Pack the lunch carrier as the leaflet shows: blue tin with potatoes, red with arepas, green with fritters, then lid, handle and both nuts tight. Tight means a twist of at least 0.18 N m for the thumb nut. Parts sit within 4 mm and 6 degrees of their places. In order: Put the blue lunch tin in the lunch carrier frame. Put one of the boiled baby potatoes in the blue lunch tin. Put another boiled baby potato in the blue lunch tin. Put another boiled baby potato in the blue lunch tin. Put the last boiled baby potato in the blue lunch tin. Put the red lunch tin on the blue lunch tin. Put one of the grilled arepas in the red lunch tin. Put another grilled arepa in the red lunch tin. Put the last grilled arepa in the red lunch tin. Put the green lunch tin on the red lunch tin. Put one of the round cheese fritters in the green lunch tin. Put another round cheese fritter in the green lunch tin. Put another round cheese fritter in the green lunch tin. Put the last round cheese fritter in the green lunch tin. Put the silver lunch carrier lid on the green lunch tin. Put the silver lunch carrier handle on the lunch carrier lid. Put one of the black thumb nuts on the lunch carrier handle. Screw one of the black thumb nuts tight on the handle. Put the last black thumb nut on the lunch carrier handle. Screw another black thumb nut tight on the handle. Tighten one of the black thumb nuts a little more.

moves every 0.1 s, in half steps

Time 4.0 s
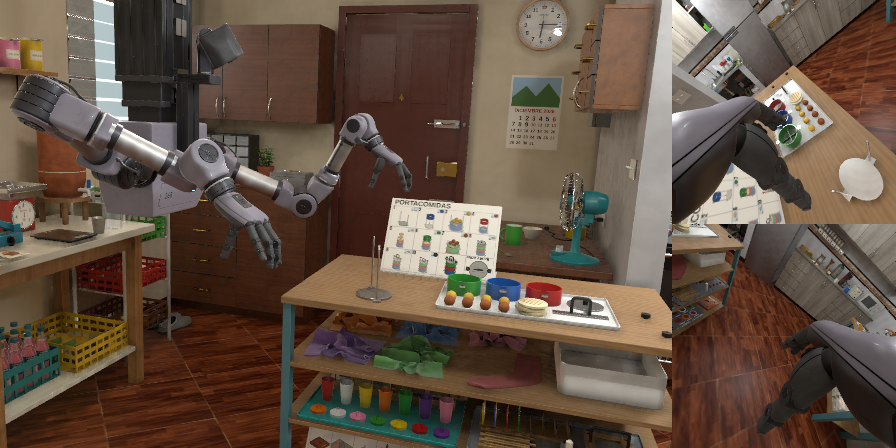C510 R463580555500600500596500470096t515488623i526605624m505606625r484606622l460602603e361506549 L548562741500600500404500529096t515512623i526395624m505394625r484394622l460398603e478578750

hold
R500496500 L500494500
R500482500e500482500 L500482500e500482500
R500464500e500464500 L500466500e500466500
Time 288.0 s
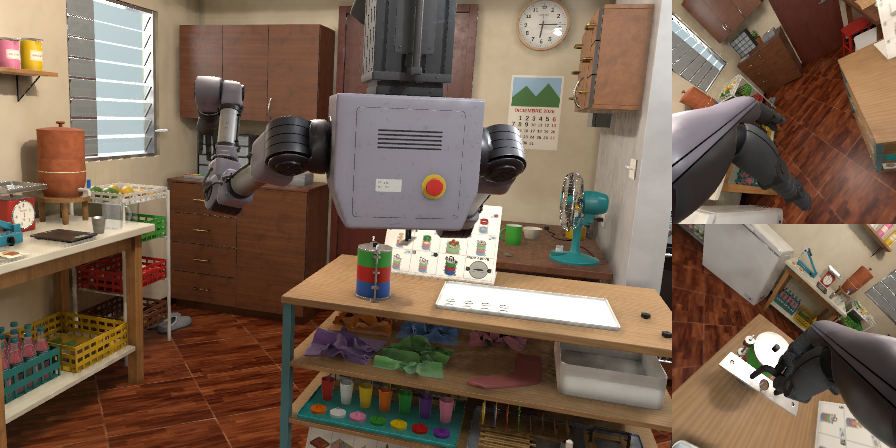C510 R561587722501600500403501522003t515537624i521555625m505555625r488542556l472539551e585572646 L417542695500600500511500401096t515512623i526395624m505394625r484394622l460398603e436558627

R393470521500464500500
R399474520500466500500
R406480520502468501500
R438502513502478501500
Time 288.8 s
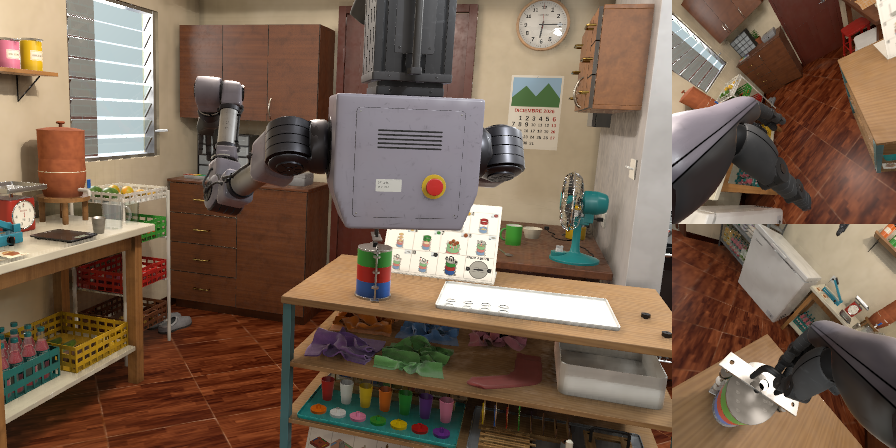C510 R539586727501600500400501496003t515537624i521555625m505555625r488542556l472539551e570552653 L417542695500600500511500401096t515512623i526395624m505394625r484394622l460398603e436558627

hold
hold
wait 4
R500502500502498501500
R498504499505494503500
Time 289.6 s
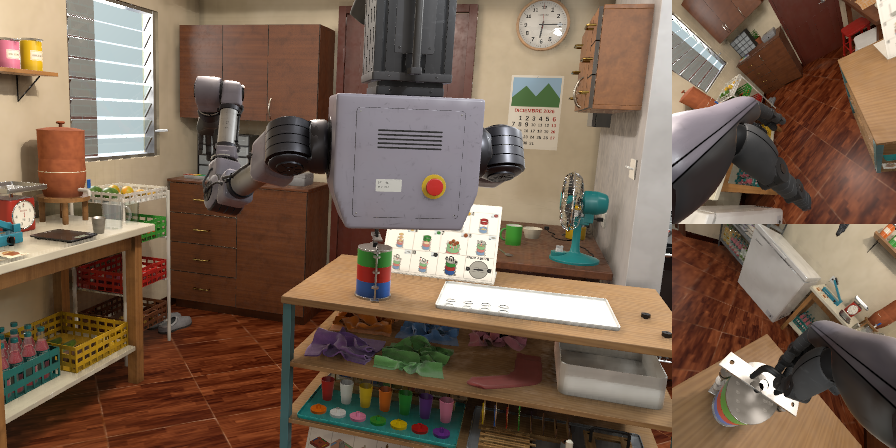C510 R539586727500600500400500496003t515537624i521555625m505555625r488542556l472539551e570552653 L417542695500600500511500401096t515512623i526395624m505394625r484394622l460398603e436558627

R498504499505494503500
R500502500503496502500
hold
R500500500
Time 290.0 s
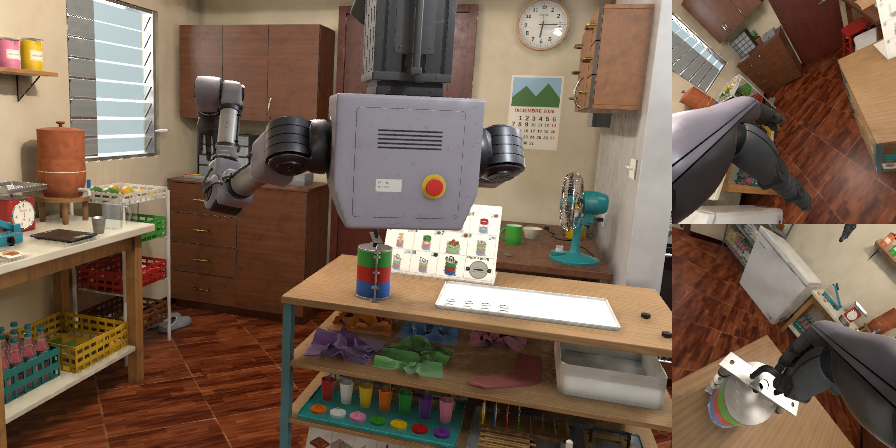C510 R538587727498600503400499493003t515537624i521555625m505555625r488542556l472539551e571553653 L417542695500600500511500401096t515512623i526395624m505394625r484394622l460398603e436558627

hold
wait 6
R500504500502500501500
R500506500
R500510500
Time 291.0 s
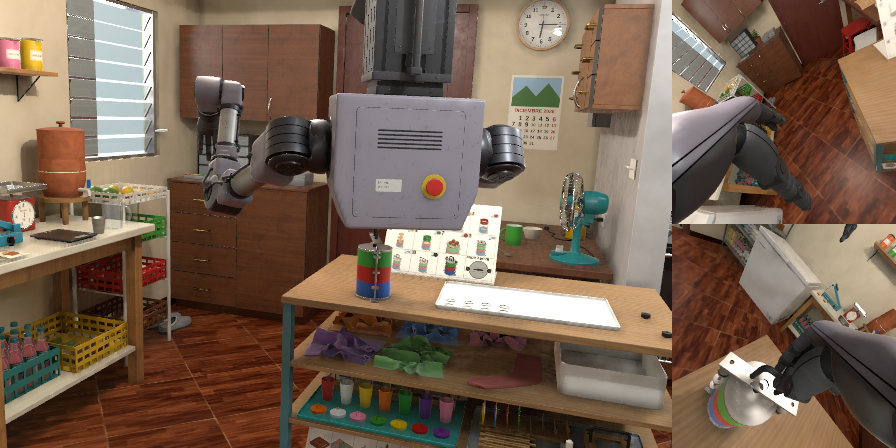C510 R538588727498600504400498493003t515537624i521555625m505555625r488542556l472539551e571554652 L417542695500600500511500401096t515512623i526395624m505394625r484394622l460398603e436558627

R500510500
R500510500
R500510500
hold
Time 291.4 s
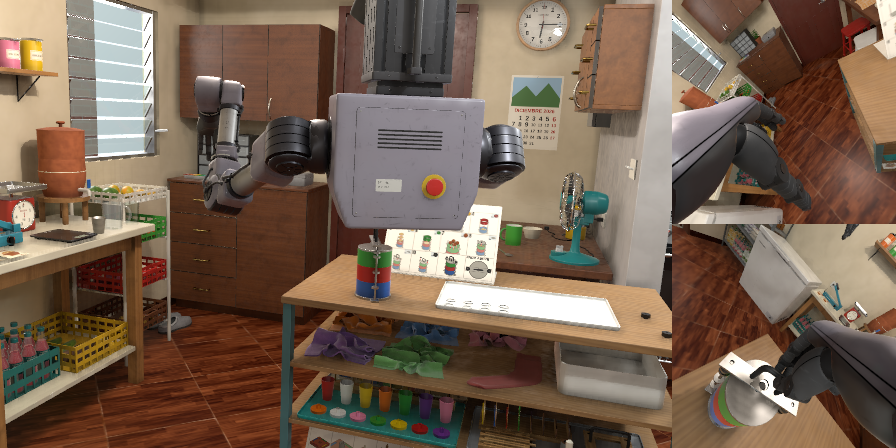C510 R538590727498600504400498493003t515537624i521555625m505555625r488542556l472539551e571555652 L417542695500600500511500401096t515512623i526395624m505394625r484394622l460398603e436558627

hold
Rt505530486i499482492r500501499l500501500
hold
hold
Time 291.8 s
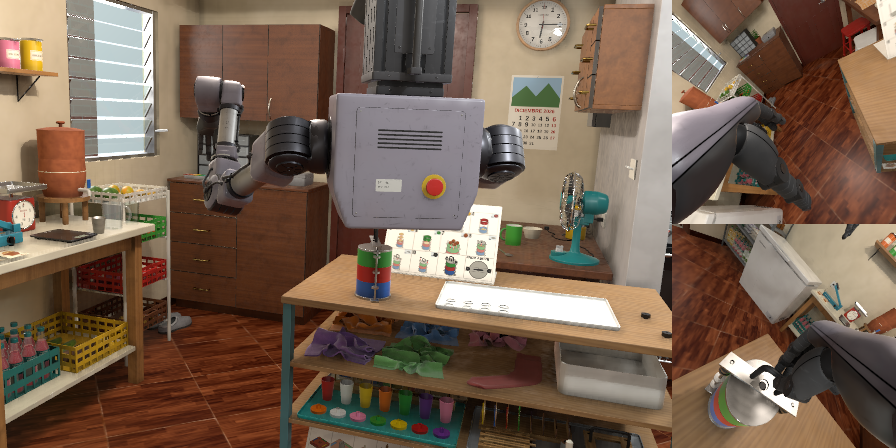C510 R538590727498600504400498493003t515536624i521555625m505555625r488543556l472540551e571555652 L417542695500600500511500401096t515512623i526395624m505394625r484394622l460398603e436558627

R499510502
R499518502501500498500
R500520500
R500516500
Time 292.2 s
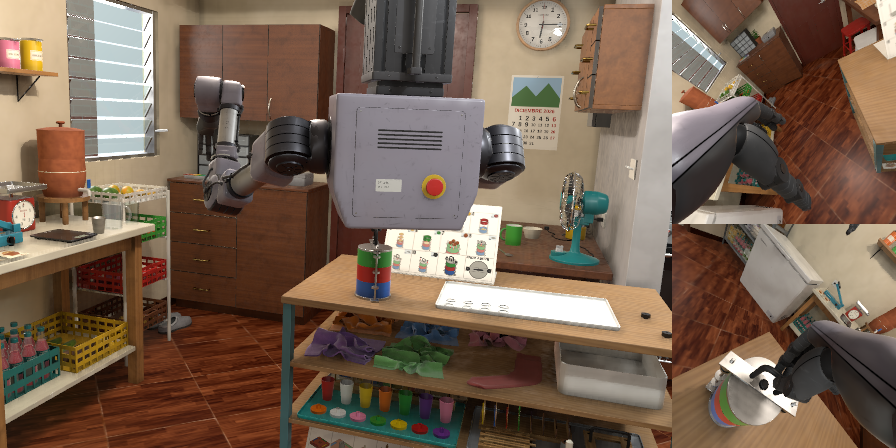C510 R538594727499600504400499492003t515536624i521555625m505555625r488543556l472540551e570556652 L417542695500600500511500401096t515512623i526395624m505394625r484394622l460398603e436558627

R500510500
hold
hold
R501498498
R501492498498498499500
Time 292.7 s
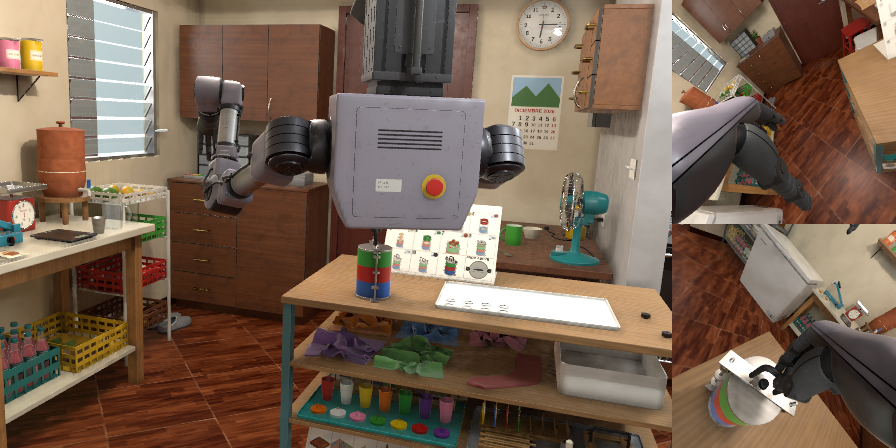C510 R538594727499600504400499492003t515536624i521555625m505555625r488543556l472540551e570556652 L417542695500600500511500401096t515512623i526395624m505394625r484394622l460398603e436558627

R500492500
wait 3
R500498500
hold
hold
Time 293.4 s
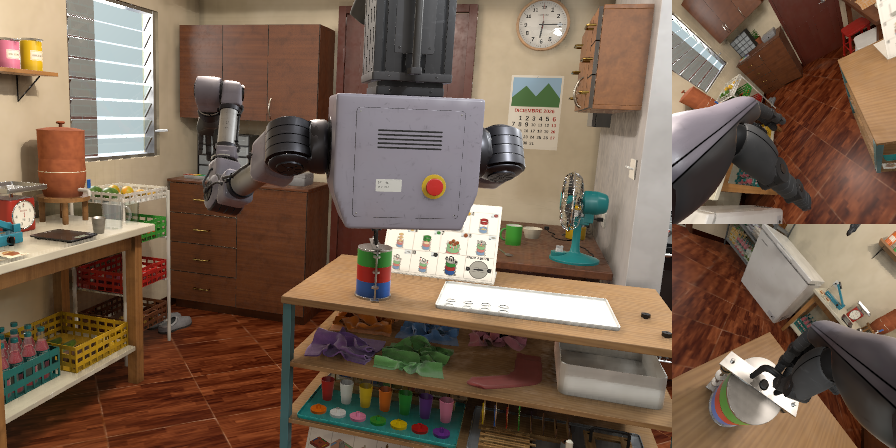C510 R538593727499600504400499492003t515536624i521555625m505555625r488543556l472540551e570555652 L417542695500600500511500401096t515512623i526395624m505394625r484394622l460398603e436558627

hold
R498500499
R499500497500498500500
hold
R500502500
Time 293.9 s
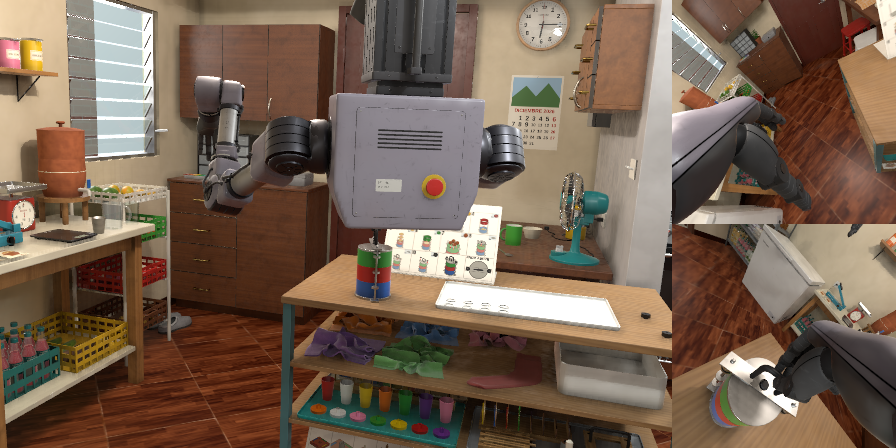C510 R538593727499600504400499491003t515536624i521555625m505555625r488543556l472540551e570555652 L417542695500600500511500401096t515512623i526395624m505394625r484394622l460398603e436558627

R500506500
R500506500
R500506500
R500504500
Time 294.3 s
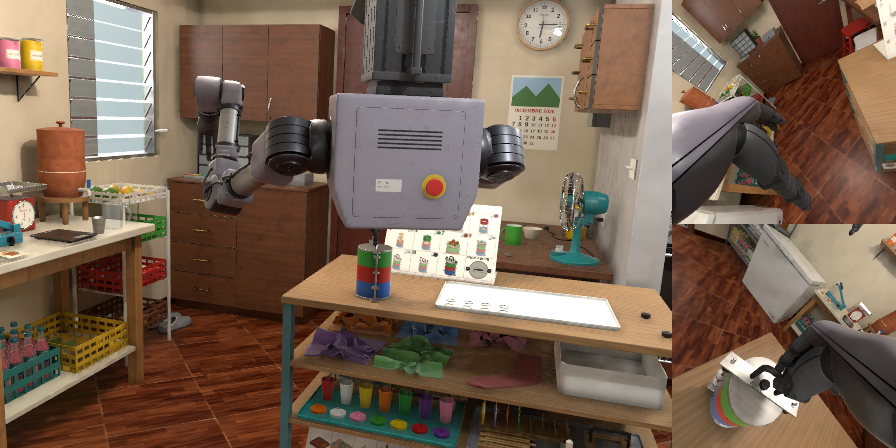C510 R538594727499600504400499491003t515536624i521555625m505555625r488543556l472540551e570555652 L417542695500600500511500401096t515512623i526395624m505394625r484394622l460398603e436558627

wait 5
R500502500
Ri498481491
hold
hold
R501502498t502516494i499490496m500493496
Rt500501500i500499500m500499500
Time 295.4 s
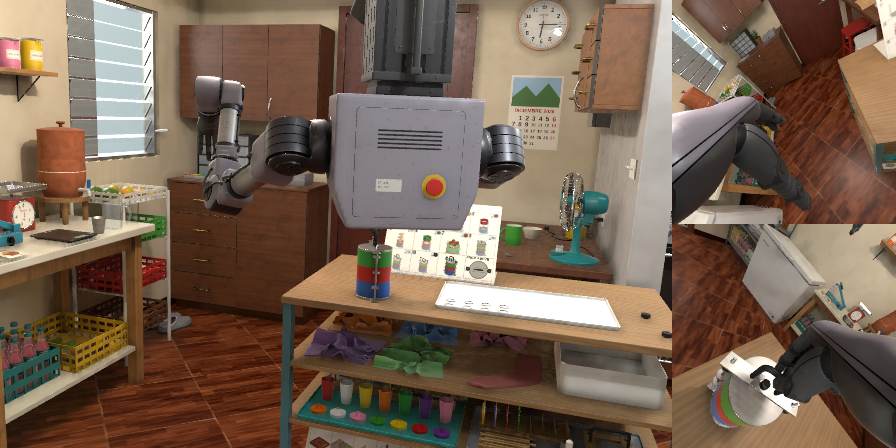C510 R538594727499600504400499491004t515536624i521556625m505555625r488543556l472540551e570555652 L417542695500600500511500401096t515512623i526395624m505394625r484394622l460398603e436558627

Rt500499500i500501500m500501500
hold
Rt500500499i500501500m500501500
Rt500499500
Rt500496500i500505500m500505500r500500501
